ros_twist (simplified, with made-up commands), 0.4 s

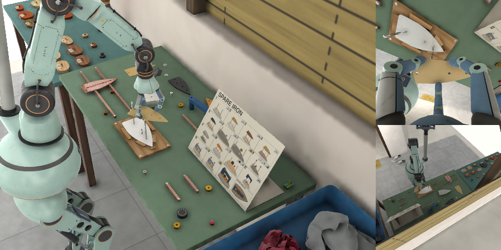R 340 -146 190, 0 -1 -100, -11 -99 1, 68, tips 0 -38 146, 26 18 147, -49 28 148. Base. Camera -374 -1370 1246, 46 62 -63, 80 -60 0

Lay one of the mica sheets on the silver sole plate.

twist: {linear: {x: 0.032, y: 0.151, z: -0.020}, angular: {x: -0.01, y: 0.02, z: -0.94}}
gripper: {position: 0.053}
thumb: {thumb_x: 0.000, thumb_y: 0.000, thumb_z: 0.000}
index: {index_x: 0.000, index_y: 0.000, index_z: 0.000}
middle: {middle_x: 0.000, middle_y: 0.000, middle_z: 0.000}
cmd_vel: {linear: {x: 0.000, y: 0.000}, angular: {z: 0.000}}
